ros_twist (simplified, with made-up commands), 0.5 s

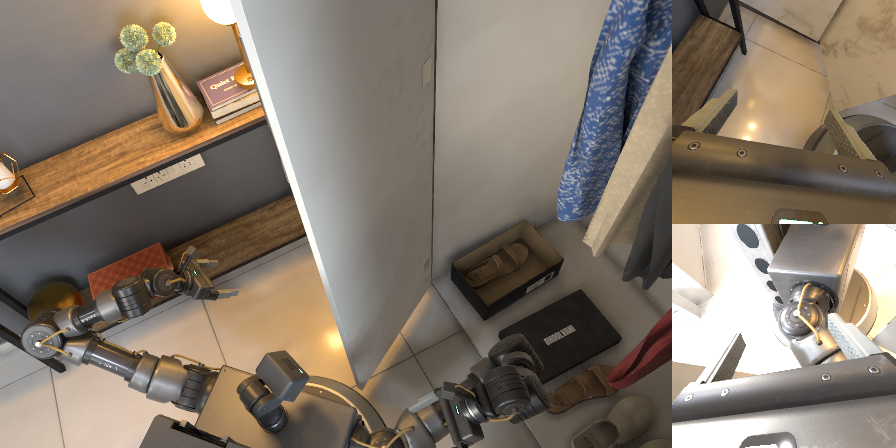R 106 -339 660, -48 66 -58, 85 52 -11, 104. L 371 307 533, 56 -39 -73, -55 -83 2, 110. Camera -165 -417 1899, 48 29 -83, 33 -93 -13

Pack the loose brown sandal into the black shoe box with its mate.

right_twist: {linear: {x: 0.107, y: 0.077, z: -0.016}, angular: {x: 0.12, y: 0.29, z: -0.65}}
right_gripper: {position: 0.101}
left_twist: {linear: {x: 0.000, y: 0.000, z: 0.000}, angular: {x: 0.00, y: 0.00, z: 0.00}}
left_gripper: {position: 0.110}
